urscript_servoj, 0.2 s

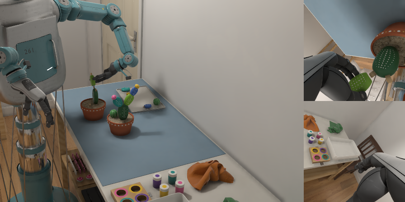R joints 33 51 -14 120 46 -93 31, 464 -326 360, 0 0 -100, 100 0 0, 96, tips 15 -12 123, 21 106 124, 4 106 125. L joints 58 75 -103 96 120 -90 104, 151 330 194, -45 -87 -18, 68 -46 57, 37, tips 15 -22 124, 23 -74 125, 6 -75 125. Torso joints 465. Base. Camera 1351 -1068 976, -46 77 -44, 85 53 3
servoj([0.5754, 0.8823, -0.2517, 2.0875, 0.8016, -1.6278, 0.5459]) # right
rq_move(0) # right
set_thumb([0.015, -0.012, 0.123]) # right
set_index([0.021, 0.106, 0.124]) # right
set_middle([0.004, 0.106, 0.125]) # right
servoj([1.0118, 1.3088, -1.7930, 1.6728, 2.0967, -1.5726, 1.8130]) # left
rq_move(157) # left
set_thumb([0.015, -0.022, 0.124]) # left
set_index([0.023, -0.074, 0.125]) # left
set_middle([0.006, -0.075, 0.125]) # left
set_torso([0.465])
set_base([0.000, 0.000, 0.0000])

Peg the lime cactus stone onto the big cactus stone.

servoj([1.0049, 1.2898, -1.7944, 1.6517, 2.1011, -1.5742, 1.8117]) # left
rq_move(197) # left
set_thumb([0.016, -0.039, 0.120]) # left
set_index([0.023, -0.066, 0.124]) # left
set_middle([0.006, -0.065, 0.122]) # left
set_base([0.000, 0.000, 0.0002])
